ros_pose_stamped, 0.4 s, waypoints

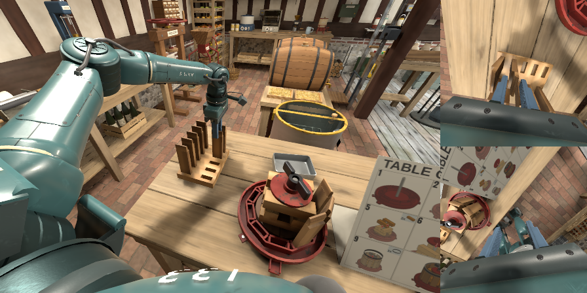R 297 -249 369, -1 -1 -100, -46 -89 1, 52. L 561 302 156, 0 0 -100, -99 -16 0, 26. Base. Head 29 40. Camera 104 41 530, 67 37 -64, 48 -88 0
right_pose: {position: {x: 0.2970, y: -0.2493, z: 0.3690}, orientation: {x: 0.971, y: -0.237, z: -0.003, w: 0.006}}
right_gripper: {position: 0.0518}
left_pose: {position: {x: 0.5607, y: 0.3018, z: 0.1559}, orientation: {x: 0.761, y: -0.648, z: -0.001, w: 0.000}}
left_gripper: {position: 0.0258}
base: {forward: 0.0000, left: 0.0000, turn_left: 0.000}
head: {pan: 0.498, tilt: 0.701}

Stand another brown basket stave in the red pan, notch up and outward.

right_pose: {position: {x: 0.2970, y: -0.2493, z: 0.3689}, orientation: {x: 0.971, y: -0.237, z: -0.003, w: 0.006}}
left_pose: {position: {x: 0.5599, y: 0.3016, z: 0.1556}, orientation: {x: 0.761, y: -0.648, z: -0.001, w: 0.000}}
left_gripper: {position: 0.0000}
base: {forward: 0.0001, left: 0.0000, turn_left: 0.000}
